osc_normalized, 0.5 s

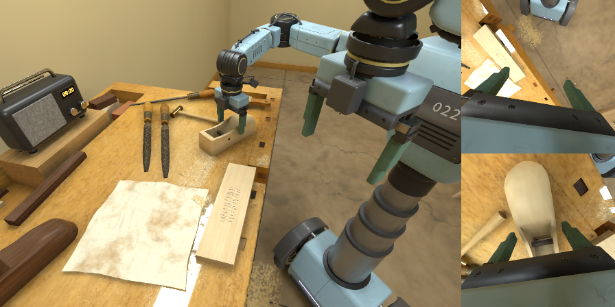R 328 -455 59, 0 0 -100, -22 98 0, 92. L 414 -16 299, 0 0 -100, 0 100 0, 110. Camera 692 128 517, -40 -64 -65, -85 52 2

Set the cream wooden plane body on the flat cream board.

[0.003, 0.001, -0.150, 0.000, 0.000, 0.000, -0.67, 0.000, 0.000, 0.000, 0.000, 0.000, 0.000, -1.00]
